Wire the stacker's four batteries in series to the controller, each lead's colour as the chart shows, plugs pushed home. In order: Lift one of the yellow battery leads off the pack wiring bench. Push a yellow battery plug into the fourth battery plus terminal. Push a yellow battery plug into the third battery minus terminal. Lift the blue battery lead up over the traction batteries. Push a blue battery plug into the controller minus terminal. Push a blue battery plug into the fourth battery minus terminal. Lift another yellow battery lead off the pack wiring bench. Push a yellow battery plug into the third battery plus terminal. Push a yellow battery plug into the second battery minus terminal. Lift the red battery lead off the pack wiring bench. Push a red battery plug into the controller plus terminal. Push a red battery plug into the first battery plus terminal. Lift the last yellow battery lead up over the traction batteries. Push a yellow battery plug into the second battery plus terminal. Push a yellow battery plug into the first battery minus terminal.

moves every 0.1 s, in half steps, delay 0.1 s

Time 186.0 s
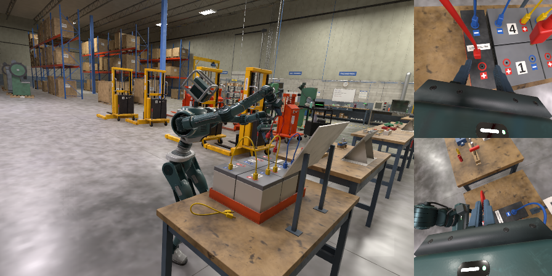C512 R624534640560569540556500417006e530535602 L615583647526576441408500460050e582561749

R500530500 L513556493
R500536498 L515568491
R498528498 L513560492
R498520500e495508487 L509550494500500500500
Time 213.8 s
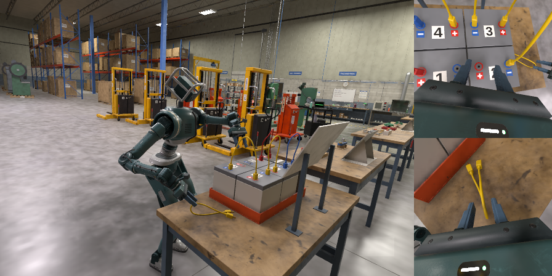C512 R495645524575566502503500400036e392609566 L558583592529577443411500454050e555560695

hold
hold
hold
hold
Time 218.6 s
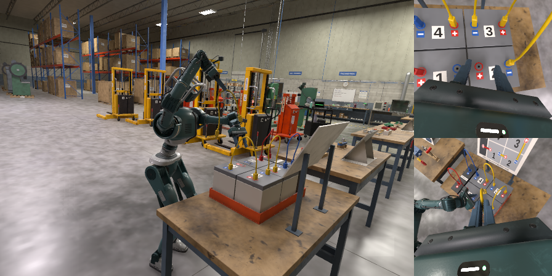C512 R526499575568573503504500400006e455519543 L558582592529577443411500454050e555559695

R586538523502480498500e543520504
R583560517502480498500
R576576514500478498500
R567584510500480498500
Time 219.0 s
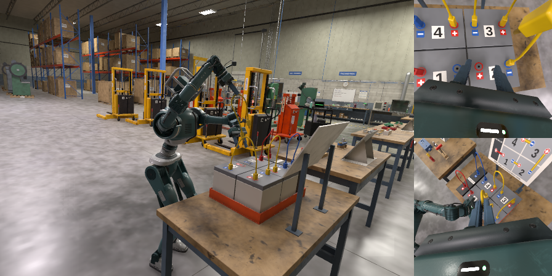C512 R543506580568572513519500402006e465522545 L558583592529577443411500454050e555559695

R556584506500484500500
R545576504500486500500
R537566501500488500500
R529554501500490500500
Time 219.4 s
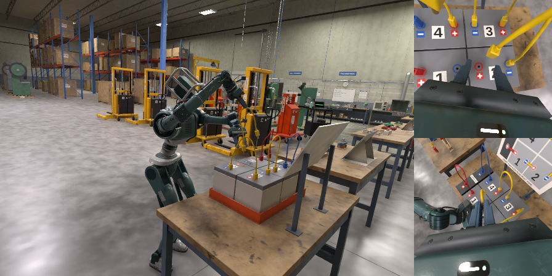C512 R556524582566572522532500405006e470532542 L558583592529577443411500454050e555559695

R523542502500494500500
R514528501500496500500
R509516502
hold
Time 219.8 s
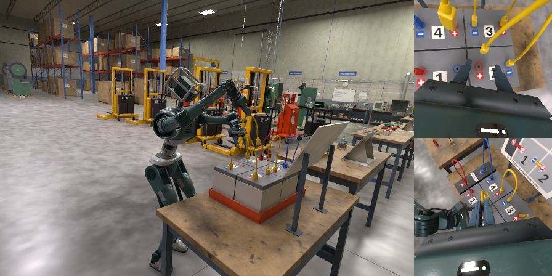C512 R561533582564572525537500407006e472538541 L558583592529577443411500454050e555559695

R500502500
R500500500
hold
hold
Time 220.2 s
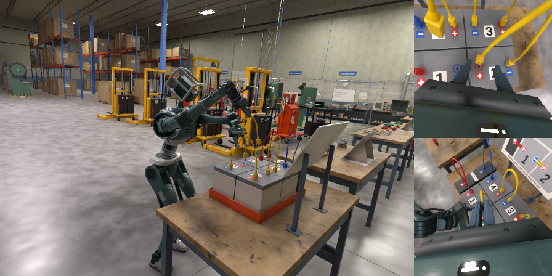C512 R562534582564572526537500407006e472538541 L558583592529577443411500454050e555559695

hold
hold
hold
hold
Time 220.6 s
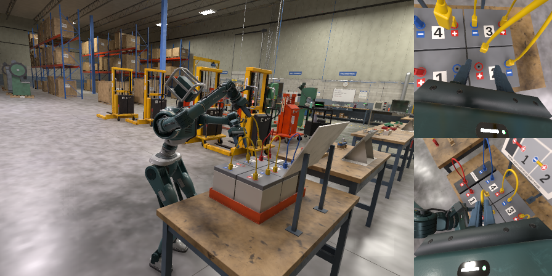C512 R562534582564572526537500407006e472538541 L558583592529577443411500454050e555559695

hold
hold
hold
hold
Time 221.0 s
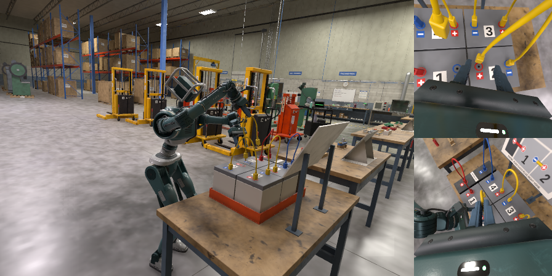C512 R562534582564572526537500407006e472538541 L558583592529577443411500454050e555559695

hold
hold
hold
hold
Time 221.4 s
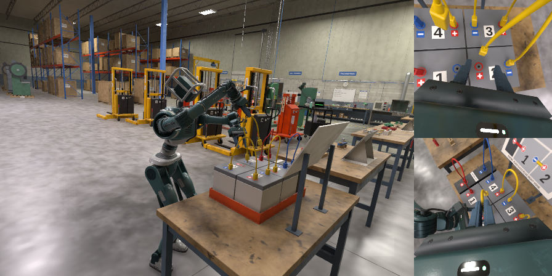C512 R562534582564572526537500407006e472538541 L558583592529577443411500454050e555559695

hold
hold
hold
hold
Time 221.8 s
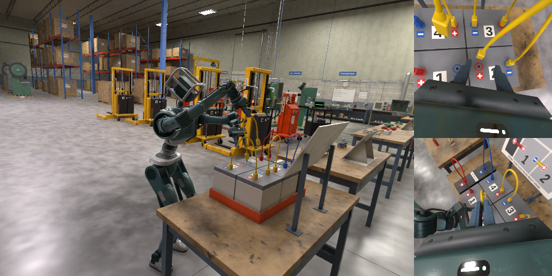C512 R562534582564572526537500407006e472538541 L558583592529577443411500454050e555559695

hold
hold
hold
hold
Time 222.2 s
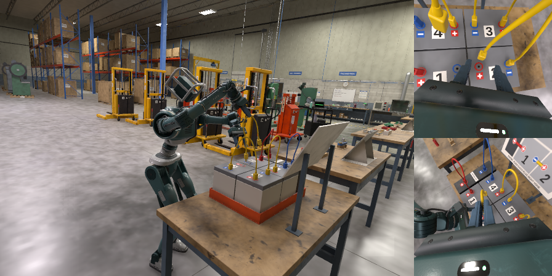C512 R562534582564572526537500407006e472538541 L558583592529577443411500454050e555559695

hold
hold
hold
hold
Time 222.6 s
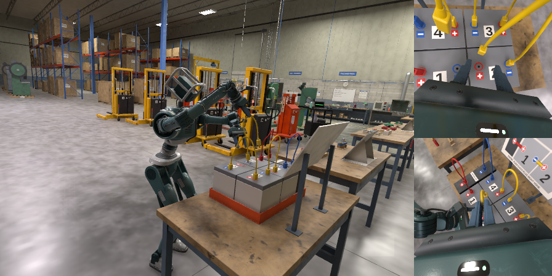C512 R562534582564572526537500407006e472538541 L558583592529577443411500454050e555559695

hold
hold
hold
hold
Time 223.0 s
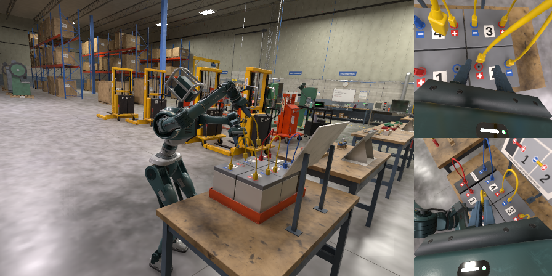C512 R562534582564572526537500407006e472538541 L558583592529577443411500454050e555559695

hold
hold
hold
hold
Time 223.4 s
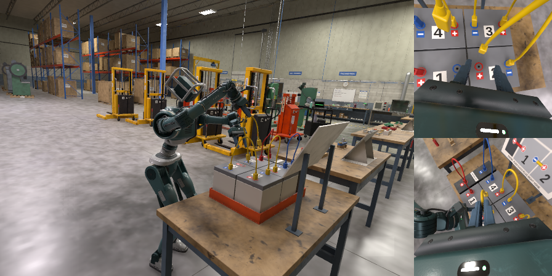C512 R562534582564572526537500407006e472538541 L558583592529577443411500454050e555559695

hold
hold
hold
hold
